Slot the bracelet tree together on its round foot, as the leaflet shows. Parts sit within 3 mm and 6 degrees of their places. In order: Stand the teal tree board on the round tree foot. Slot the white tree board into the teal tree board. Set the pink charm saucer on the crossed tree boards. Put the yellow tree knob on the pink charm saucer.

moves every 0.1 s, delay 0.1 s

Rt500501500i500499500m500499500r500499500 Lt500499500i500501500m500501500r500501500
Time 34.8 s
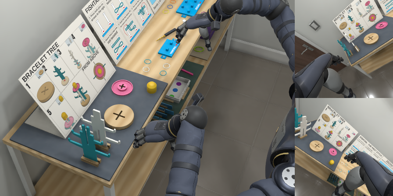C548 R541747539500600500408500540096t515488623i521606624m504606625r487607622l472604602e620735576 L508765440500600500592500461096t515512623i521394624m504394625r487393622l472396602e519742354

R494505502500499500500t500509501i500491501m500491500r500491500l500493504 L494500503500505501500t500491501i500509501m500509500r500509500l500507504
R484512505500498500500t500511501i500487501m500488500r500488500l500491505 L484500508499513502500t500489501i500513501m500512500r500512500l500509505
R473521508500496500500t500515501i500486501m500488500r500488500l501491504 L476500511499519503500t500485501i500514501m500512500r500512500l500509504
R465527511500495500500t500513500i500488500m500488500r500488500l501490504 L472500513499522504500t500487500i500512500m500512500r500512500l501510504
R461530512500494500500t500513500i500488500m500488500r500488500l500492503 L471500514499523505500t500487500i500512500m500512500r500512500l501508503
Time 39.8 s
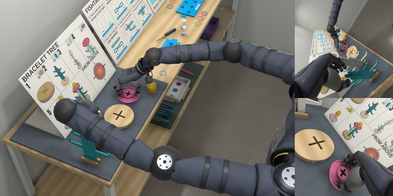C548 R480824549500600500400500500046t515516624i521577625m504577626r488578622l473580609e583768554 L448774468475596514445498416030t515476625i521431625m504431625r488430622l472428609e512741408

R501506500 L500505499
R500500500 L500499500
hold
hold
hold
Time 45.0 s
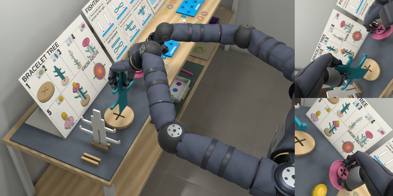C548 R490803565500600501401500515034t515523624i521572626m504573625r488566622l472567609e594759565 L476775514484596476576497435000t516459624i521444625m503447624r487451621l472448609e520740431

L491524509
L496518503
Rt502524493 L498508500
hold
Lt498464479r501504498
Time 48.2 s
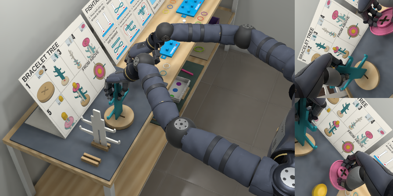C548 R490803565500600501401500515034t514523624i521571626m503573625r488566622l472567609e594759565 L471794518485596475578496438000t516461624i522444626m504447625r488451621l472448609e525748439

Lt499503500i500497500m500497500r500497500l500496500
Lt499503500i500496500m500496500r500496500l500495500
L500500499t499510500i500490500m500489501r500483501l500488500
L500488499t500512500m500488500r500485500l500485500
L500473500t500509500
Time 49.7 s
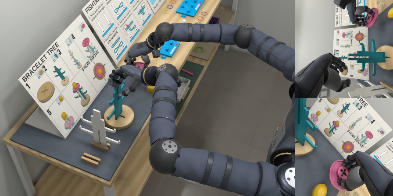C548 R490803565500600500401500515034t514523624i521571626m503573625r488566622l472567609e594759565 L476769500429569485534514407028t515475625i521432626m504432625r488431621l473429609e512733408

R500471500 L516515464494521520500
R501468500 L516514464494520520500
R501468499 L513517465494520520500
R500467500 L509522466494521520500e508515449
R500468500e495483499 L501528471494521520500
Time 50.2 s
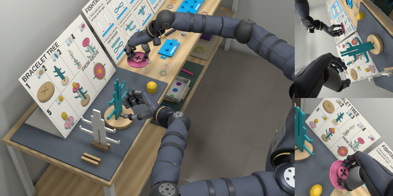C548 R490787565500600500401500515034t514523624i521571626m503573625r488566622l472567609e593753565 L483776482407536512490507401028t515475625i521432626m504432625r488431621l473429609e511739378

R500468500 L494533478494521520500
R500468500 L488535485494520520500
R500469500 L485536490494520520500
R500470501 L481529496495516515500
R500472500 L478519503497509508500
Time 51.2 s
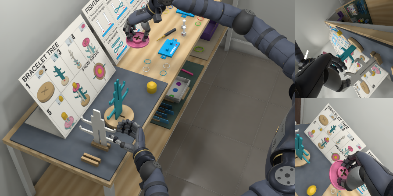C548 R490762566500600500401500515034t514523624i521571626m503573625r488566622l472567609e589741563 L473796475413501550451482415028t515475625i521432626m504432625r488431621l473429609e519762358

L494500504t500494500i500506500m500505500r500504500l500505500
L486500508
L481501510t500495500i500506500r500504500l500505500
L480500511t500495500i500506500m500505500r500504500l500505500
L482500510t500495500i500506500m500505500r500504500l500505500
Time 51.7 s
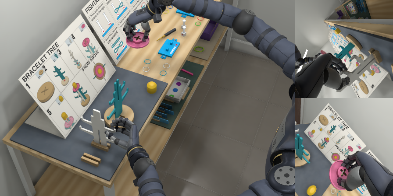C548 R490762565500600500401500515034t514523624i521571626m503573625r488566622l472567609e589741563 L467796479413501550451482415016t515469625i521438626m504437625r488435621l473435609e518764361

L485500509t500495500i500506500r500504500l500505500
L491500505t500495500i500506500m500505500r500504500l500505500
Lt499495500i500507500m500505500r500504500l500505500
Lt499500500i500502499m500505500r500504500l500505500
Lm500505500r500504500l500505500
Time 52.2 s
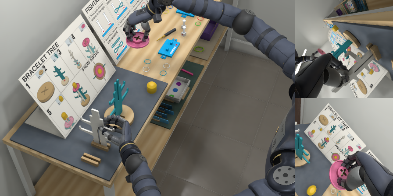C548 R490762565500600500401500515034t514523624i521571626m503573625r488566622l472567609e589741563 L461796482413501550451482415004t515464625i522445627m504444625r488442621l473443609e517768366

L500500500t500495499i499505499m499500500r500506500l500506500
Lt501488497i499508498m500500499r500509500l500506500
Lt502482494i499512496m500501498
Lt502480492i499514494m500503498
Lt502479492i499512495
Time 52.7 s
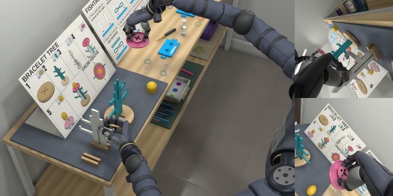C548 R490762566500600500401500515034t514523624i521571626m503573625r488566622l472567609e589741563 L461796482413501549451482415001t515464625i522447626m504448624r487452622l472451609e517768366

Lr500501500
L500498499r500502499
L500488500
L500475500
L501464502
L503459504
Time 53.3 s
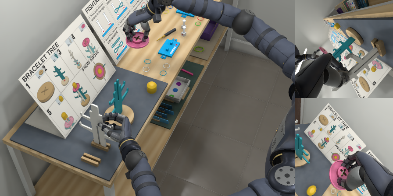C548 R490762565500600500401500515034t514523624i521571626m503573625r488566622l472567609e589741563 L461789482413501549451482414001t515464625i522448626m504448623r487451622l472451609e516763366

L505456509t501479493i499509497r501503499
L507454514
L508453517e498447516
L508453518
L509453518
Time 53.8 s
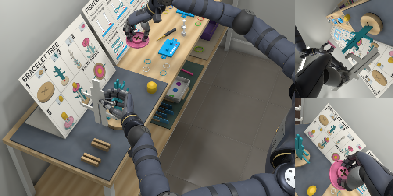C548 R490762565500600500401500515034t514523624i521571626m503573625r488566622l472567609e589741563 L464764489413501550451482415001t515464625i522447626m504448624r487451622l472451609e513737370

L510455518
L511457522
L513462528
L517473535t501480492r501504498
L519484540e509475540
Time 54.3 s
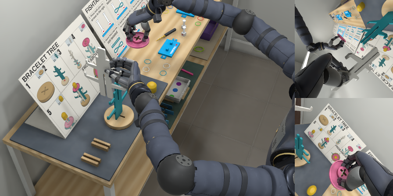C548 R490762565500600501401500515034t514523624i521571626m503573625r488566622l472567609e589741563 L470741502413501550451482415001t515464625i522447626m504448624r487451622l472451609e517714382

L516494535e507485536
L513500527e505493527
L507502513
L502500503
hold
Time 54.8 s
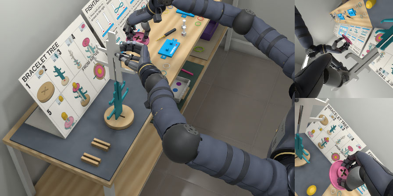C548 R490762566500600500401500515034t514523624i521571626m503573625r488566622l472567609e589741563 L477739517413501549451482415001t515464625i522447626m504448624r487451622l472451609e520706398

hold
L501501500502499501500
L502502500504497502500
L502503500504496502500
L503502500504497501500
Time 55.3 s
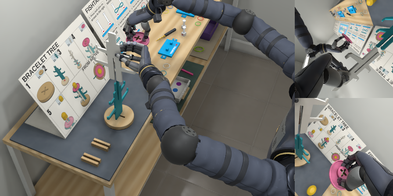C548 R490762566500600500401500515034t514523624i521571626m503573625r488566622l472567609e589741563 L477740516412498547454484413001t515464625i522447626m504448624r487451622l472451609e519708398

L502501500503498501500
hold
hold
Rt503524493i499483495m501491497
hold
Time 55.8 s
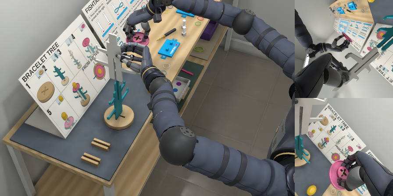C548 R490762565500600500401500515034t514523624i521571626m503573625r488566622l472567609e589741563 L478740516411495544457487411001t515464625i522447626m504448624r487451622l472451609e519709399

L501501500t500480493i498511496m501502499r501505498
Rt503526492 L501502500
Rt503527492i500483495 L501503500
L500504500
L500508500
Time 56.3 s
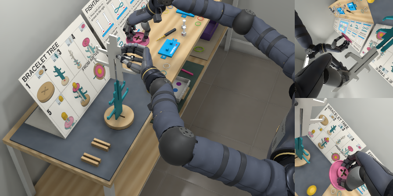C548 R490762565500600500401500515034t515523624i521571625m504572625r488566622l472567609e589741563 L478741517411495544457487411001t515464625i522447626m505448624r487452622l472451609e518710399

L500515499
L500529499
L500541500e490528505
L500547500e490532505
L500544500e492530506
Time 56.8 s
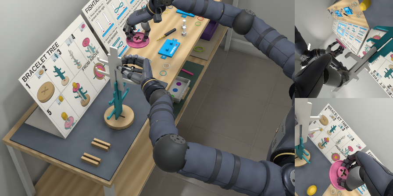C548 R490762565500600501401500515034t515523624i521571625m504572625r488566622l472567609e589741563 L478756517411495544457487411001t515464625i522447626m505448624r487452622l472451609e515719400

L500527499e495520502
L501508500
hold
Lr501505497
hold
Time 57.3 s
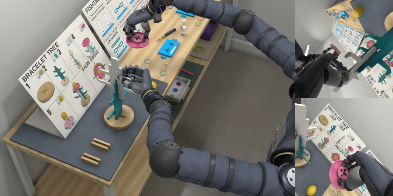C548 R490762565500600501401500515034t515523624i521571625m504572625r488566622l472567609e589740563 L478766517411495544457487411001t515464625i522447626m505448624r487452622l472451609e512728402

hold
L500501499
L500503498
L500504498
L500505499
L500510500
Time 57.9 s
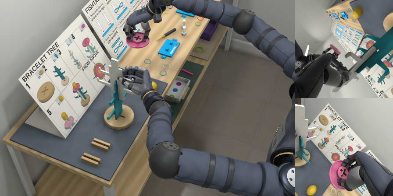C548 R490762565500600500401500515034t515523624i521571625m504572625r488566622l472567609e589740563 L478767516411495544456486411001t515464625i522447626m505448623r487453621l472451609e512729402

L500515500
L500526500499500500500
L500535501498500501500e498523506
L500540501498500501500e499524509
L500537501498500501500e500522509
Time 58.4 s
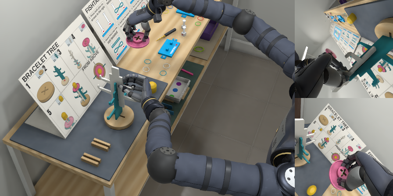C548 R490762565500600501401500515034t515523624i521571625m504572625r488566622l472567609e589741563 L478779516410495544457485411001t515464625i522447626m505448623r487453621l472451609e511737403

L500528500
L499507500
Lt504480493
hold
L501499500
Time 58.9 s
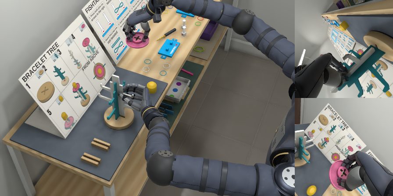C548 R490762565500600500401500515034t515523624i521571625m504572625r488566622l472567609e589741563 L477789516411495544457483411001t513464625i522447626m505448623r487453621l472451609e511744405

hold
L500501500
L500502500500499501500
L501503500t505479492r502504498
L501505500
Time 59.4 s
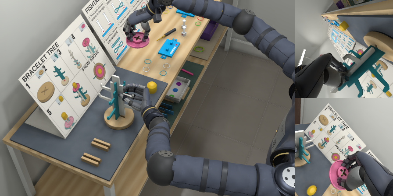C548 R490762565500600500401500515034t515523624i521571625m504572625r488566622l472567609e589741563 L477790516410495544458483411001t513464625i522447626m505448623r487453621l472451609e511744406

L500506500
L500505500
L500505500t505480493i498512495r500503498
L500505500
L501505500
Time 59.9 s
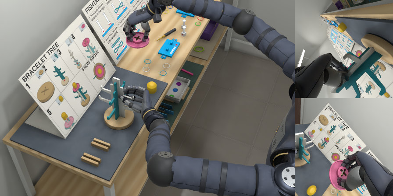C548 R490762565500600500401500515034t515523624i521571625m504572625r488566622l472567609e589741563 L477793517410495544458483411001t514464625i522447627m505448624r488452621l472451609e511746406

L501505500
L500506500
L500506500
L501505500
hold
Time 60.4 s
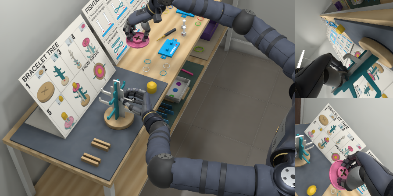C548 R490762565500600500401500515034t515523624i521571625m504572625r488566622l472567609e589741563 L477796517410495544458482411001t514464625i521447626m505448624r487452621l472451609e511749407

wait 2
L500502500t504485495i499508497r501502499
L500503500t502495499i500503499m500501500r500501500
Lt500501500i500499500m500499500r500499500l500499500
L501501499t500502500i500498500m500498500r500498500l500497500
L507495496499500500500t500503500i500497500m500496500r500496500l500496500
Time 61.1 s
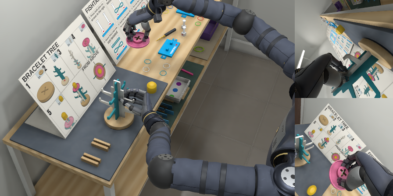C548 R490762565500600501401500515034t515523624i521571625m504572625r488566622l472567609e589741563 L478797517410494544458483411004t514466625i521446626m505448624r487451621l472450609e511750407

R499500498 L514486492t500503500i500496500m500495500r500495500l500495500e498483495
R496499488 L519480489t501510499i500487499m500487501r500483501l499485500e499479492
R492499476 L519480486501499500500t501511499i500484499m500485501r500485500l500483500e498483487
R486499464 L506482478504499498500i500488499r501489500e498490477
R482500457e483498486 L492483469507500495500t500504500m499493501r500491500l501491500e498496462
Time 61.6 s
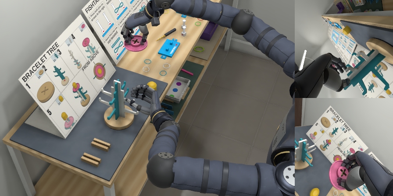C548 R488762559500600500401500515034t515523624i521571625m504572625r488566622l472567609e587740561 L486788511410495543458483411028t515476624i521432625m505433625r487435621l472434610e511742403

R480500453500501500500 L482485461509500494500r500494500l500494500e498503452
R481497452500501501500t504529491i498481495m501490497 L477484458511500494500e502506450
R483501453t504527492i498482495 L475488459512500493500e504510452
R483502456500501501500m501491497 L470488463511500493500e506512457
R484503461t503529491m501490497 L463489469511500493500
